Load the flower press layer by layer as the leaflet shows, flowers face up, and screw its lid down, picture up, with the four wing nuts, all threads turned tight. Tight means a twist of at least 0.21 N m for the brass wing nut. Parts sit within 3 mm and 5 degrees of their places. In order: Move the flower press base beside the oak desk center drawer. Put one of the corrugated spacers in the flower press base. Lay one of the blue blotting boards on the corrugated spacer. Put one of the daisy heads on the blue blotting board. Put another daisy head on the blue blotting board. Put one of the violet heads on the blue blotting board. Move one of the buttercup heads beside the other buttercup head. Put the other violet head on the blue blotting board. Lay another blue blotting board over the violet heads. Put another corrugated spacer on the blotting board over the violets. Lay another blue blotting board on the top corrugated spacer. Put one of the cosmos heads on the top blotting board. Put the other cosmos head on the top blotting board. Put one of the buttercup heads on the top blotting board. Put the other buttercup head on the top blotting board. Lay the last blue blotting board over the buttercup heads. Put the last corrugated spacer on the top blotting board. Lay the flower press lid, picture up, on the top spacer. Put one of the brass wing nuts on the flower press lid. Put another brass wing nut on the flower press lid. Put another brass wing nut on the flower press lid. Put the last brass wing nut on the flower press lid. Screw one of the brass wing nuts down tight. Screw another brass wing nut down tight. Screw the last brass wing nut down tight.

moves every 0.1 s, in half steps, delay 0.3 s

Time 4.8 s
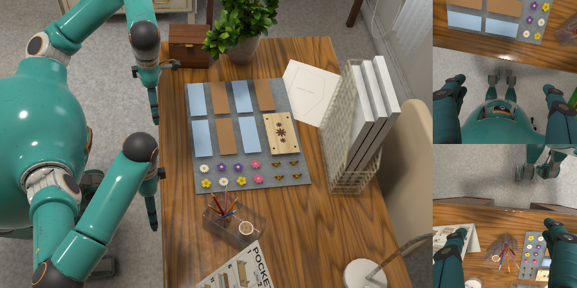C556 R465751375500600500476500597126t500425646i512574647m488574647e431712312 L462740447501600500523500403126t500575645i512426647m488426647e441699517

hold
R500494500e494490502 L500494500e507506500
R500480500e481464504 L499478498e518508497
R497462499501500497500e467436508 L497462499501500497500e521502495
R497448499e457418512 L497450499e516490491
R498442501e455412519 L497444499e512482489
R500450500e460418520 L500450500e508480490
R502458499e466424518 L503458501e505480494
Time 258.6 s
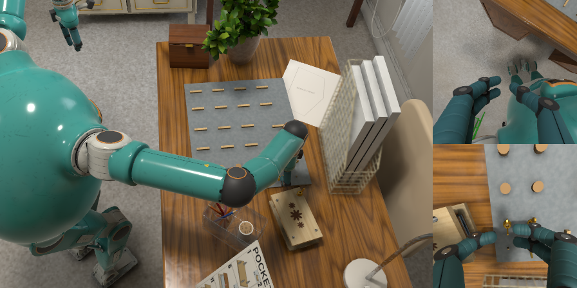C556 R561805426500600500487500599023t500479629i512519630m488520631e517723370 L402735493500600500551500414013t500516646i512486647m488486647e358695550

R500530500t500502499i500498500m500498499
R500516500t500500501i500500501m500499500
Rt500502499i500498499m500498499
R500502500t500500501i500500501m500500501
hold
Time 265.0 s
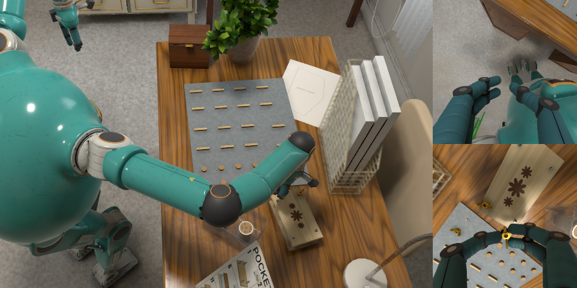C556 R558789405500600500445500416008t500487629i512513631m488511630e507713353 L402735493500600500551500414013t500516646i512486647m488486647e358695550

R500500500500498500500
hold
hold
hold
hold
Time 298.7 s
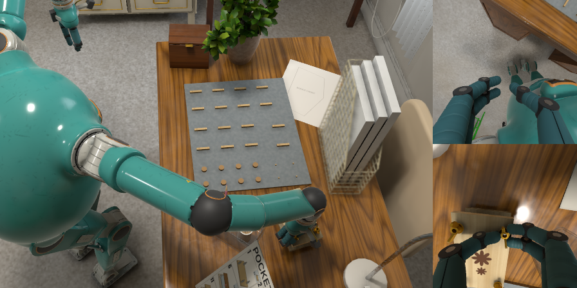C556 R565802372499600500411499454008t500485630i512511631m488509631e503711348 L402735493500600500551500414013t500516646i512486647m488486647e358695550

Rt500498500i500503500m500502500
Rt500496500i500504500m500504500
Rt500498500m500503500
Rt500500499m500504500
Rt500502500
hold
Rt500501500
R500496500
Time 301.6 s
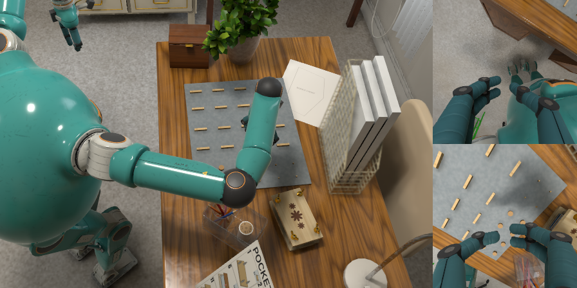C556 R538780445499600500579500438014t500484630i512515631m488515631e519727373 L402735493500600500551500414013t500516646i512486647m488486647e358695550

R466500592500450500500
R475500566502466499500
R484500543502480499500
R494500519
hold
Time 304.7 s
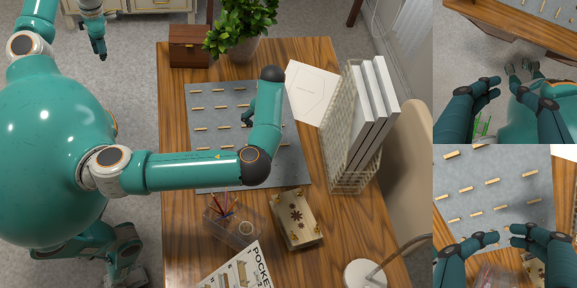C556 R542780453500600499600500491014t500484630i512515631m488515631e526716380 L423735485500600500537500407013t500516646i512486647m488486647e388695548

B512463426
B512464426
B511466430
B510469437
B509472444
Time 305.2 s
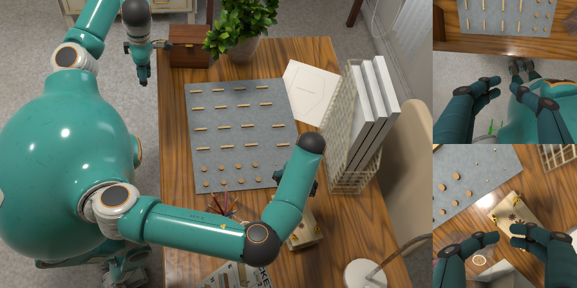C556 R564780393499600500592500462014t500484630i512515631m488515631e527716333 L459735459500600500508500400013t500516646i512486647m488486647e439695532

B508476452
B507481462
B505486472
B503492483
hold
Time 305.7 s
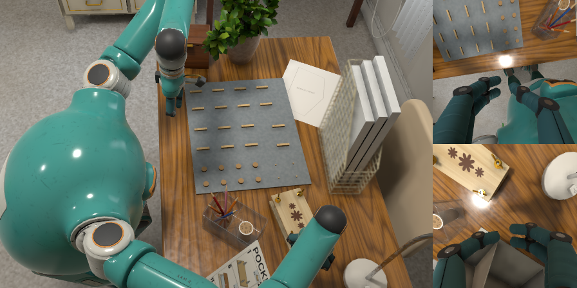C556 R568780347499600500582501443014t500484630i512515631m488515631e518716295 L479735434500600500487500401013t500516646i512486647m488486647e477695508

hold
hold
hold
hold
R512504511 L513508491500492500500
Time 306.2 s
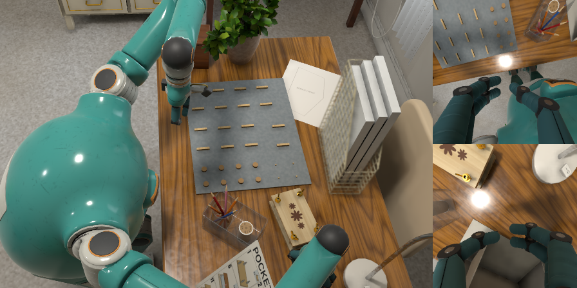C556 R567780339499600500580500440014t500484630i512515631m488515631e515716286 L482735429500600500483500402013t500516646i512486647m488486647e486695501

R526508531 L531520481500480500500
R542518554 L553534468500464500500
R548524569 L571544458500450500500
R525530589 L582552453500434500500
R491534599501498497500 L587556454502424499500e541510457
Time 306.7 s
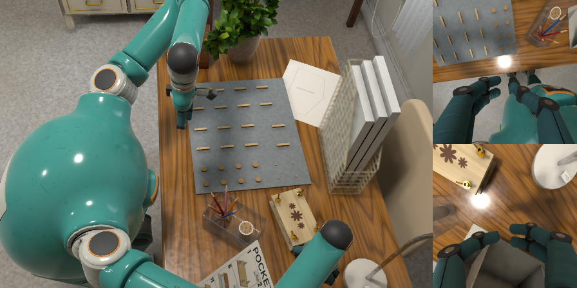C556 R571781343499600500580500439014t500484630i512515631m488515631e517717289 L487738426500600500493500400013t500516646i512486647m488486647e488695500

R459532584 L588556459501420497500
R443528561 L586552463501420497500
R453524537 L582550468501420497500
R473520524 L583548472501418497500
R489512512 L583548476501418497500
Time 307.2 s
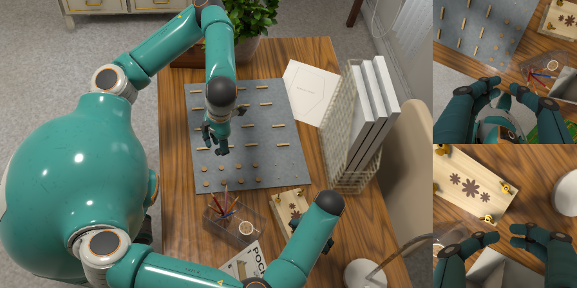C556 R570789366500600500580500440014t500484630i512515631m488515631e525722306 L509752414499600501555501416013t500516646i512486647m488486647e499699489

L583548479501420497500
L582548482499420498500e523516462
R499500498 L585548485499420498500
L587550489501420497500
L591552491501420497500
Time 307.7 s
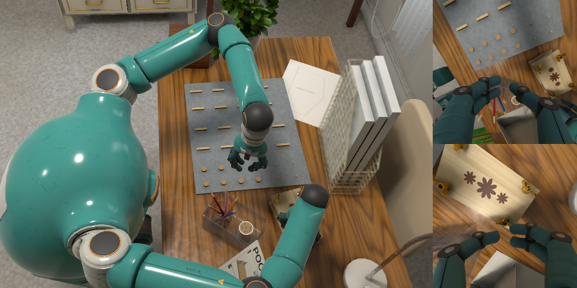C556 R564793370500600500580500440014t500484630i512515631m488515631e526724307 L529764408499600501595501469013t500516646i512486647m488486647e508705479

L599556495501420497500
L601556498501422497500
L596552502501432497500
L586544504501446497500
L561532504501464497500
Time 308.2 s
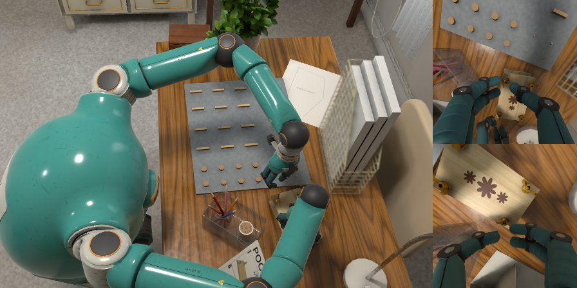C556 R564793370500600500580500440014t500484630i512515631m488515631e525724306 L556779405499600500587501549013t500516646i512486647m488486647e514712468

L538520503499478498500
L518510502499490498500
hold
hold
hold
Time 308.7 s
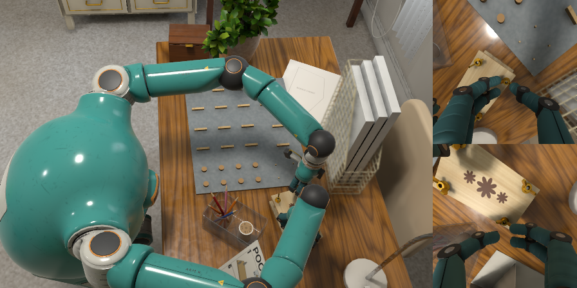C556 R564793370500600500580500440014t500484630i512515631m488515631e525724306 L573788406499600500563500577013t500516646i512486647m488486647e518721455

hold
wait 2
R502512499500488500500 L502504499500486500500
R503524501500478500500 L502508499500474500500
R503520501500482500500 L500512500500468500500
R502510499 L500512500500470500500
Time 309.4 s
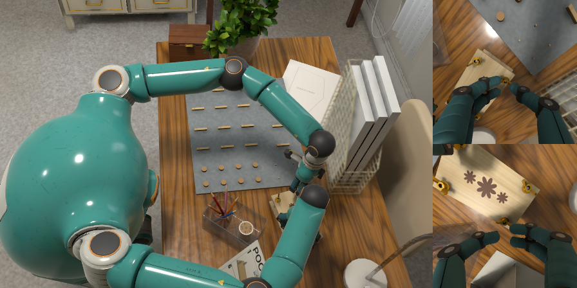C556 R564793370500600500581500441014t500484630i512515631m488515631e525724306 L574788406500600500562500579013t500516646i512486647m488486647e518721455

R499516498e500502500 L500522500500482500500
R499528498500508500500e501506502 L500532500500502500500
R498522501500548500500e501506502 L501526502500546500500
R498508504500590500500e502498506 L502510503500588500500
R496498505500608500500 L503498505500608500500
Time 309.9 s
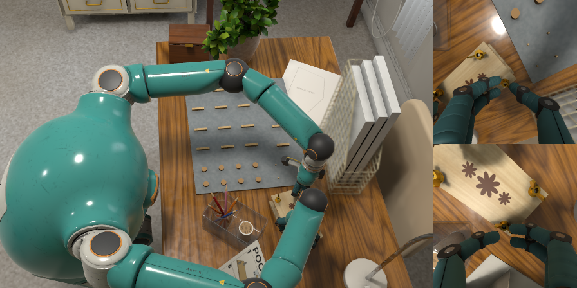C556 R565798370500600500586500449014t500484630i512515631m488515631e526726307 L574793406500600500543500590013t500516646i512486647m488486647e518723455

R496500505500612500500 L505500504500612500500
R497502507500612500500i500500499 L506502501498612501500
R500500507500612500500 L506500501498614501500
R502500506500612500500 L504500499500612500500
R502500506500614500500 L506500498500614500500t500499500m500499500
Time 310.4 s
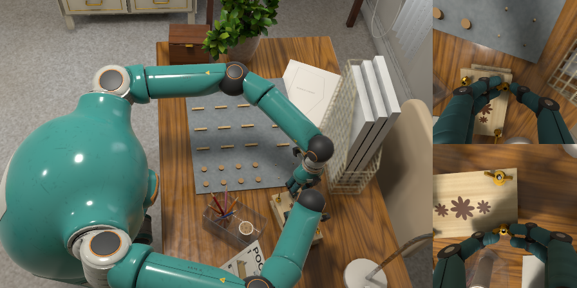C556 R564800371500600500518500402014t500484630i512515631m488515631e526726308 L575795407500600500596500528014t500517646i512486647m488485647e518726455

R503500505500614500500e501488509 L505500497500614500500
R505500504500612500500 L504502495500612500500
R505500504500612500500 L502502496498612501500
R506500501500612500500i500499500 L502500496498612501500t500499499
R506500501500612500500 L501500494500614500500
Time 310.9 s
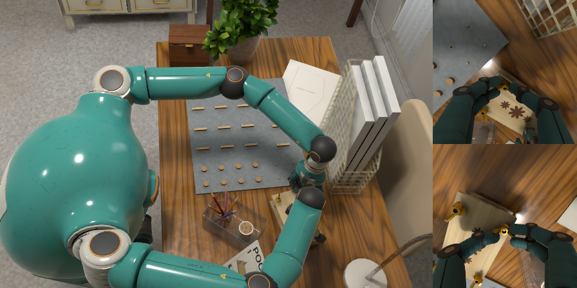C556 R564800372500600500431500428014t500484629i512515630m488515631e526725310 L576795406500600500579500438014t500516646i512486647m488485647e519728453

R504500499500614500500 L501500494500614500500
R506500498500612500500 L499500496498612501500
R505498497500602500500e499488503 L499498496498602501500
R502484499500560500500 L499482498500560500500m500501500
R500470500500508500500 L500468500499508498500
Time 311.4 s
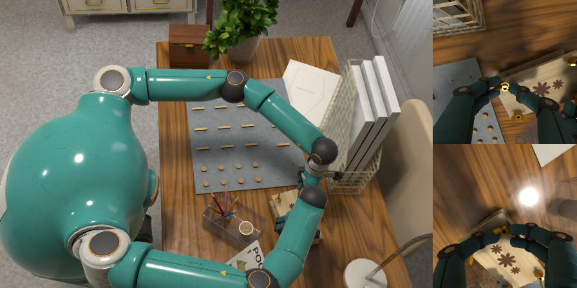C556 R566800373500600500406500534014t500484630i512515631m488515631e527724311 L577795405500600500476500403014t500516645i512486647m488484647e519730451

R498476501500450500500 L501472502499450498500
R494492502500410500500 L501492504500410500500t500500501e500486500
R494500502500394500500 L502502506501394502500
R496500501500390500500 L502500506502390499500
R494502499500388500500 L496500505502388499500
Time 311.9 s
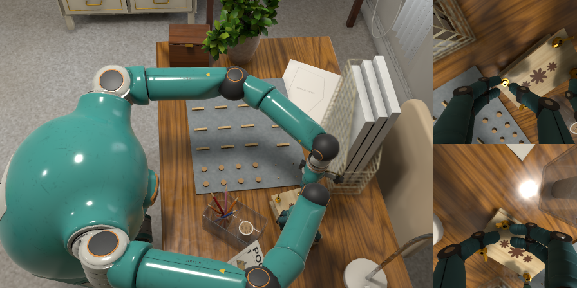C556 R566796373500600500410500544014t500484630i512515631m488515631e526721311 L577791405500600500465500406013t500515645i512486647m488485647e519728452

R493500497500390500500 L496498505500388500500
R495498496500390500500 L496500505500388500500
R497500495500388500500 L496502505500390500500
R497502495500388500500e499500496 L495500503500390500500
R498500497500390500500 L496500501500390500500
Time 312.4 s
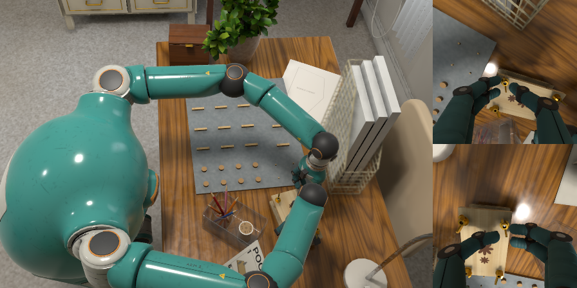C556 R564796372500600500415500447014t500484630i512515631m488515631e526723309 L576791406500600500562500421013t500516646i512486647m488485647e518726453

R499498496500390500500 L494500499503388501500
R500500493500388500500 L494500499503388501500
R503502493500390500500 L493500497500390500500
R504500495500390500500 L495500496500390500500e499486498
R502500496500388500500 L496500498500388500500
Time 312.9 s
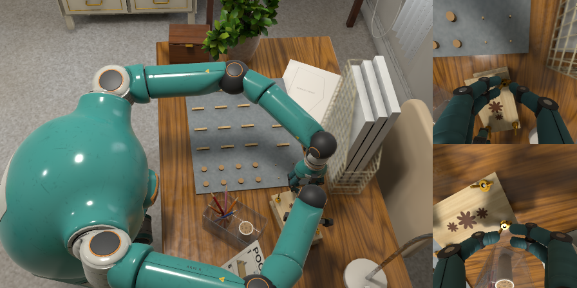C556 R564796371500600500492500400014t500484630i512515631m488515631e526724308 L575791407500600500600500502013t500516646i512486647m488485647e518725455

R504504495500396500500 L498502497502396499500
R502518496500436500500 L499518498500434500500
R501528502500484500500 L499530498500484500500
R499522503500542500500e502500506 L499524503500544500500
R497508502500588500500e501490504 L502508503500590500500
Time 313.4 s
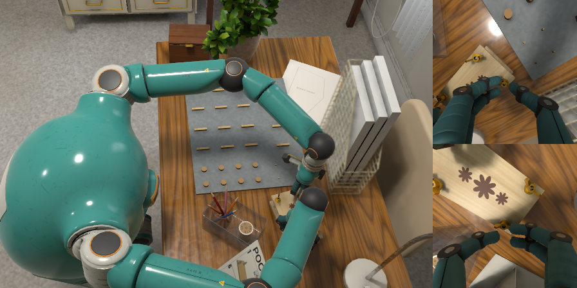C556 R565797370500600500584500446014t500484630i512515631m488515631e526727307 L574791406500600500546500589013t500516646i512486647m488485647e518722454

R495498503499610498500e499496498 L503500505498610501500
R496500505500614500500 L504502502498612501500t500501499
R497500507500614500500 L507502503500612500500m500499500
R500500507500612500500e501490509 L506500501500614500500
R502500506500612500500 L504500499500614500500
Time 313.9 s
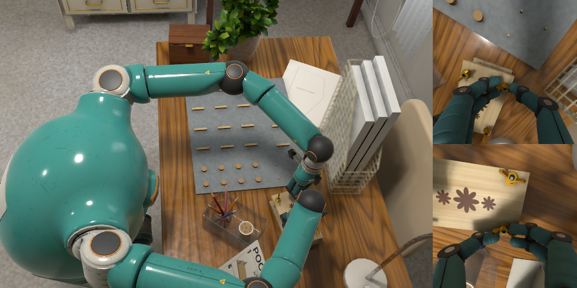C556 R564801370500600500538500408014t500484630i512515631m488515631e526727307 L574795407500600500588500547013t500516646i512486647m488486647e518725454

R502500506500614500500 L506500498500612500500
R503500505500612500500 L505500497498612501500t500499500
R505500504500612500500 L505500497498612501500
R505500504500612500500t500501500 L504500495499614498500
R506500501500614500500e502490506 L504500495499614498500
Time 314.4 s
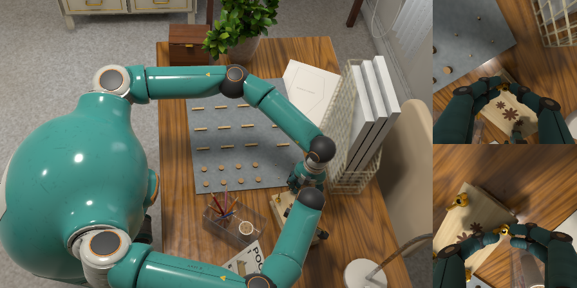C556 R564801372500600500439500421014t500484630i512515631m488515631e526726309 L576795407500600501585500447014t500517645i512486647m488485647e518727453

R506500501500614500500 L501500494498612501500
R506500498500614500500 L501500494500612500500
R506500498500612500500 L498500494500612500500
R503498498500602500500t500500499 L498498494500604500500t500499501
R502484499500560500500 L499482498500562500500
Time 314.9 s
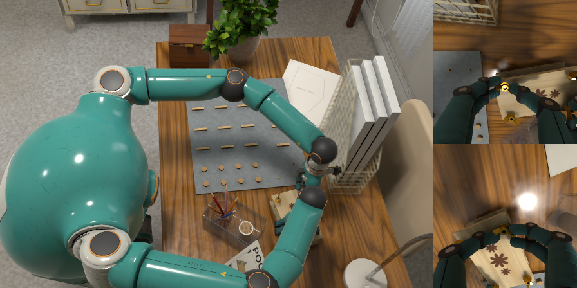C556 R565801373500600500401500514014t500484630i512515631m488515631e527725311 L577795405500600500497500400014t500516645i512486647m488485647e519729452

R500470500500508500500 L500468500500508500500
R497474502500450500500 L502474503500450500500
R494490502500410500500 L501492504500410500500t500500499
R496502501500392500500t500500501 L502500506500392500500
R496502501500390500500e499500498 L501500504500390500500e499488503
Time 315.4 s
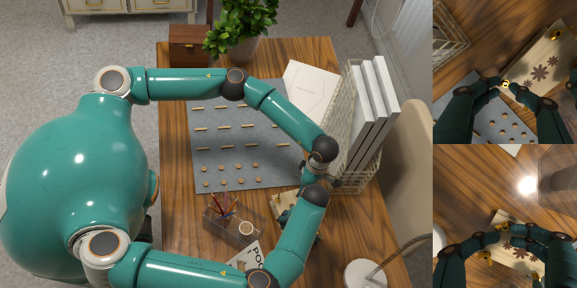C556 R566797373500600500420500560013t500484629i512515631m488515631e527723311 L577791404500600500448500414013t500516646i512486647m488485647e519728452

R494500499500388500500 L499500506500388500500
R493500497500388500500 L496500505502388499500
R495502496500390500500 L496502505502390499500
R498500497500390500500 L495500503500390500500
R498500497500390500500 L495500503500388500500
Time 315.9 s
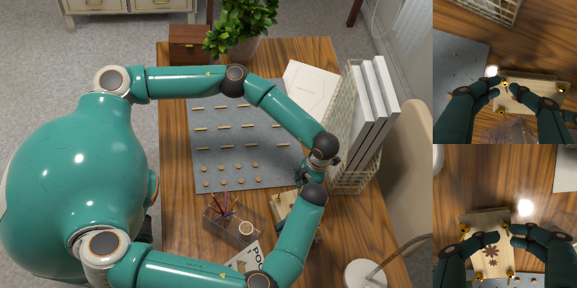C556 R565796373500600500407500464013t500484630i512515631m488515631e526723310 L577791406500600500545500410013t500516645i512486647m488485647e519726452

R497500495499390498500 L494500502500390500500
R498500494500390500500e497500492 L496500501500390500500
R501500494500390500500 L494498499500390500500
R503500493500390500500 L494500499501390502500
R503500493500388500500 L494500499501388502500
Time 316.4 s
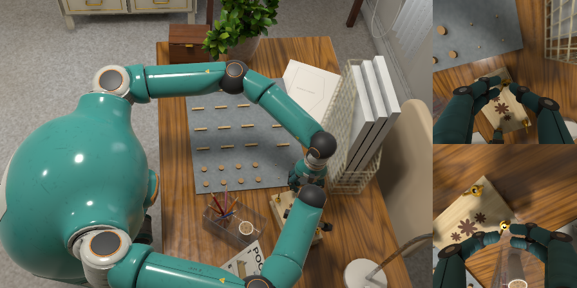C556 R564796372500600500472500404013t500484630i512515631m488515631e526725308 L575791407500600500598500481014t500516645i512486647m488485647e518724454

R504500495500390500500 L495500496502390499500
R503500498500396500500 L497500495502396499500
R502500499500434500500 L498500497500434500500
L499500498500476500500
R502500499500496500500 L500500500500496500500
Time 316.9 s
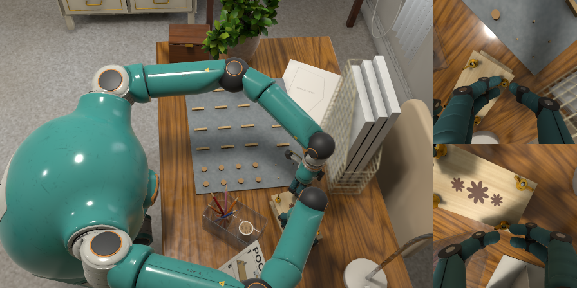C556 R564796370500600500575500434013t500484630i512515631m488515631e526727307 L574791406500600500559499581014t500516645i512486647m488485647e518722455

hold
hold
R499518498e500502500 L500518500
R497530499500508500500 L500532500500508500500
R497524502500546500500 L501526502500546500500
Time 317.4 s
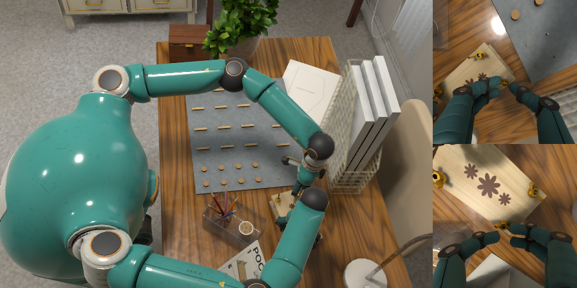C556 R565796370500600500586500450013t500484630i512515631m488515631e526727307 L574791406500600500542500591014t500516645i512486647m488485647e518722454

R498508504500588500500 L503508505498588501500
R496500505500608500500 L503500505498608501500
R496500505500612500500 L505500504500612500500m500501500
R499500506500614500500e502490506 L506500501500614500500
R499500506500614500500 L506500501500614500500
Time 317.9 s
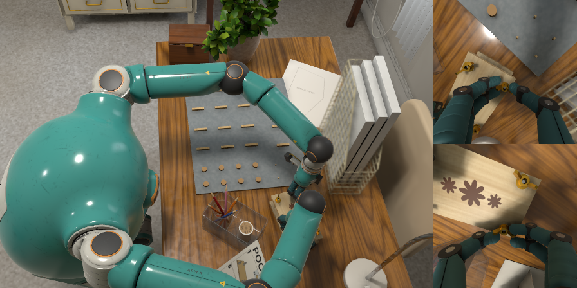C556 R564801370500600500565500424013t500484630i512515630m488515631e526729307 L574795406500600500570500572014t500516645i512486647m488485647e518725454

R502500506500612500500t500499499 L506500501500612500500e499500496
R503500505500614500500i500501500 L506500498498614501500
R503500505500614500500 L506500498498614501500
R503500505500612500500 L505502497500612500500
R505500504500612500500 L504500495499612498500
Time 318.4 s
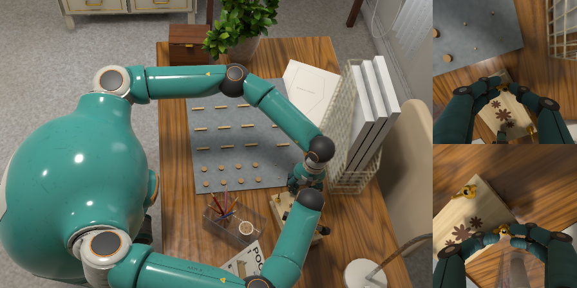C556 R564801372500600500457500410014t500484629i512515630m488515631e526727308 L576795407500600501594500466014t500516645i512486647m488485647e518727454

R506500501500612500500 L502500496498612501500
R506500501500612500500e501494504 L501500494498614501500
R507500500500614500500t500501501 L500502493500614500500
R506500498500614500500i500500501 L498500494500612500500m500500499
R505496497500604500500 L499498496500604500500
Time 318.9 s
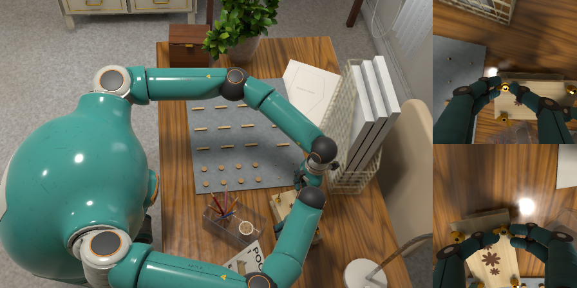C556 R565801373500600500400500492015t500483629i512515630m488515631e527727310 L577795406500600500518500402014t500516645i512486647m488485647e519729452

R502484499500560500500 L499484498500560500500
R500472500500506500500i500499500 L500468500500506500500
R497476502502450499500e498484497 L501472502500450500500
R494492502500410500500i500499499e499494498 L501492504500410500500
R496500501500392500500e499504496 L502500506500392500500m500500501
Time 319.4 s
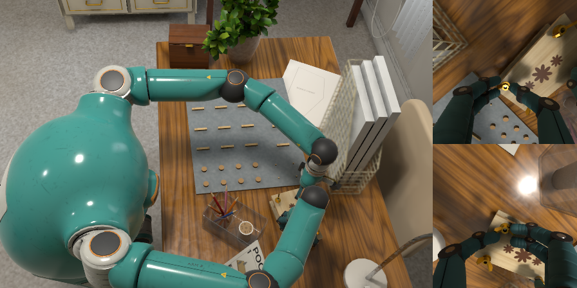C556 R566799372500600499424500565014t500484630i512516632m488515631e527725311 L577793404500600501443501418014t500516645i512486647m488485646e519729451

R496502501500388500500 L500500507500390500500
R494500499500390500500 L499500506502390499500
R493500497500390500500 L498500504502388499500
R495500496500390500500 L495500503500390500500e499488506
R495500496500390500500 L495500503500390500500
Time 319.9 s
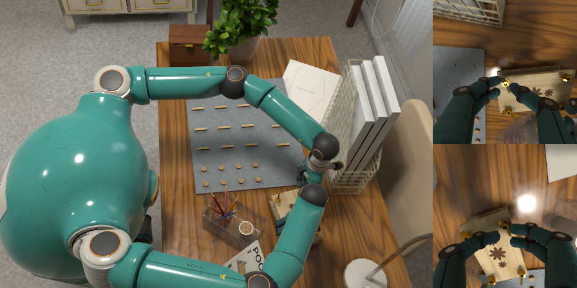C556 R565797373500600500400500495013t500484630i512515631m488515631e526724310 L577791406500600500514500401014t500516645i512486647m488485647e519727452

R498500497500388500500 L495500503500388500500
R498502494500388500500 L494502502502390499500
R498500494499390498500e499498496 L496498501502390499500
R499500496499390498500 L494498499500388500500
R501498494500390500500 L494500499500390500500
